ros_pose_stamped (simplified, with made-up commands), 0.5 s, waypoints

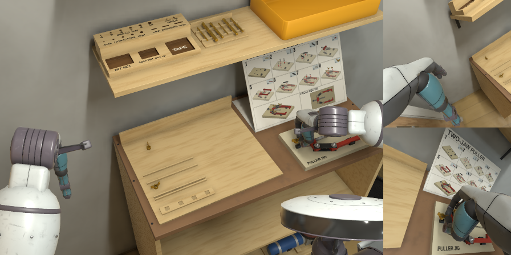R 651 -289 77, 7 0 -100, 94 -33 6, 0, tips 24 47 133, 29 65 135, 9 56 79. L 643 495 317, 0 0 -100, -100 0 0, 119, tips 22 14 152, 30 -130 154, 6 -130 154. Base. Camera -136 444 1195, 64 -26 -72, -40 -92 -2
right_pose: {position: {x: 0.6505, y: -0.2891, z: 0.0767}, orientation: {x: 0.816, y: 0.577, z: 0.027, w: 0.019}}
right_gripper: {position: 0.0000}
right_thumb: {thumb_x: 0.0239, thumb_y: 0.0465, thumb_z: 0.1332}
right_index: {index_x: 0.0287, index_y: 0.0650, index_z: 0.1348}
right_middle: {middle_x: 0.0089, middle_y: 0.0556, middle_z: 0.0789}
left_pose: {position: {x: 0.6431, y: 0.4950, z: 0.3174}, orientation: {x: 0.707, y: -0.707, z: 0.000, w: 0.002}}
left_gripper: {position: 0.1190}
left_thumb: {thumb_x: 0.0215, thumb_y: 0.0136, thumb_z: 0.1519}
left_index: {index_x: 0.0299, index_y: -0.1296, index_z: 0.1536}
left_middle: {middle_x: 0.0058, middle_y: -0.1302, middle_z: 0.1545}
base: {forward: 0.0000, left: 0.0000, turn_left: 0.000}

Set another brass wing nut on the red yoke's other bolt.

right_pose: {position: {x: 0.6255, y: -0.3646, z: 0.0672}, orientation: {x: 0.819, y: 0.573, z: 0.027, w: 0.019}}
right_thumb: {thumb_x: 0.0250, thumb_y: 0.0513, thumb_z: 0.1317}
right_index: {index_x: 0.0292, index_y: 0.0605, index_z: 0.1324}
right_middle: {middle_x: 0.0089, middle_y: 0.0557, middle_z: 0.0793}
left_pose: {position: {x: 0.6436, y: 0.4952, z: 0.3171}, orientation: {x: 0.708, y: -0.707, z: -0.001, w: 0.001}}
base: {forward: 0.0000, left: 0.0001, turn_left: 0.000}
